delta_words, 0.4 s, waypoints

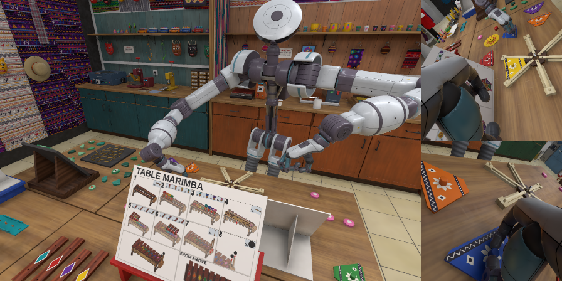R -184 731 973, 1 100 -1, 99 -1 15, 4, tips 24 39 134, 27 72 135, 8 54 93. L 362 513 765, 1 100 0, 100 -1 -2, 24, tips 24 -27 133, 25 -89 135, 9 -54 93. Base. Camera 1536, 0 43 90, 100 -1 0

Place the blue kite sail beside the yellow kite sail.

R left 1 up 1 near 1 close 4t501506498i501496497m501499496 L right 0 open 1t500500500i500500500m500500500 B500500500
